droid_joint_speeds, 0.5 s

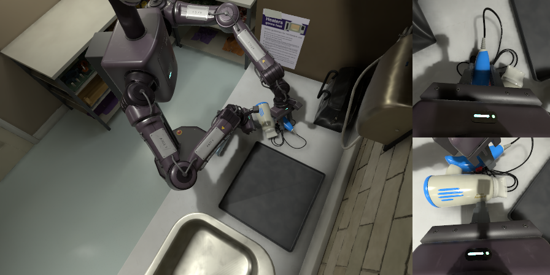R joints 53 53 -77 116 -40 -49 -74, 514 -119 938, 62 16 -77, 26 -97 0, 0. L joints 92 -7 -123 51 -38 15 -71, 643 -108 940, 27 -33 -91, -78 -63 -1, 36. Torso joints 801. Base. Camera 428 -661 1907, -15 44 -89, 99 8 -12

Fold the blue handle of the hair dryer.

[0.00, 0.00, 0.00, 0.00, 0.00, 0.00, 0.00, 1.00, 0.03, -0.01, -0.08, 0.01, 0.11, 0.23, -0.31, 0.91, 0.000, 0.000, 0.000, 0.000]
